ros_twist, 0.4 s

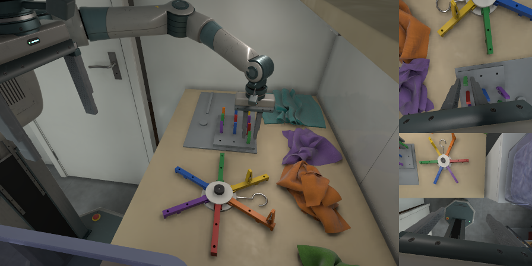R 412 -53 358, 0 0 -100, 0 -100 0, 128. L 710 402 62, 0 0 -100, -99 -16 0, 30. Base. Camera 753 -278 592, -27 74 -62, 95 32 -3

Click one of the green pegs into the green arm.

right_twist: {linear: {x: 0.000, y: 0.000, z: 0.000}, angular: {x: 0.00, y: 0.00, z: 0.00}}
right_gripper: {position: 0.128}
left_twist: {linear: {x: 0.001, y: 0.000, z: -0.014}, angular: {x: -0.01, y: 0.01, z: 0.00}}
left_gripper: {position: 0.030}
cmd_vel: {linear: {x: 0.000, y: 0.000}, angular: {z: 0.000}}
